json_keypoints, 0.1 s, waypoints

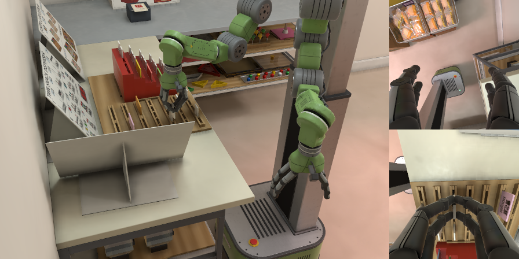R 472 -23 970, 0 0 -100, 100 0 0, 0, tips 19 -5 146, 18 7 146, -18 8 148, -18 -8 148. L 244 507 971, 0 0 -100, 95 -32 0, 126, tips 18 74 147, 18 -74 147, -18 -74 147, -18 74 147. Base. Camera 840 1282 1872, -26 -76 -60, -95 32 2
{"right": {"points": [471.3, -23.0, 1089.8, 461.8, -23.0, 969.8, 481.8, -22.9, 969.9], "thumb": [18.7, -4.7, 146.0], "index": [18.4, 6.6, 145.7], "middle": [-18.4, 8.2, 147.5], "ring": [-18.4, -7.5, 147.6]}, "left": {"points": [244.0, 507.0, 1090.6, 313.4, 483.7, 970.7, 175.0, 530.6, 970.5], "thumb": [18.4, 74.0, 146.6], "index": [18.4, -74.1, 146.5], "middle": [-18.4, -74.1, 146.5], "ring": [-18.4, 74.1, 146.5]}, "base": [0.0, 0.0, 0.000]}

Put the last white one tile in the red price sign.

{"right": {"points": [493.8, -83.2, 1129.8, 484.0, -83.0, 1009.8, 504.0, -83.0, 1009.9], "thumb": [18.7, 4.8, 141.5], "index": [18.4, -7.8, 139.2], "middle": [-18.4, -11.3, 138.0], "ring": [-18.4, 11.9, 138.1]}, "left": {"points": [244.2, 507.0, 1091.1, 313.5, 482.7, 971.3, 175.2, 530.0, 970.9]}, "base": [0.4, 0.5, 0.000]}
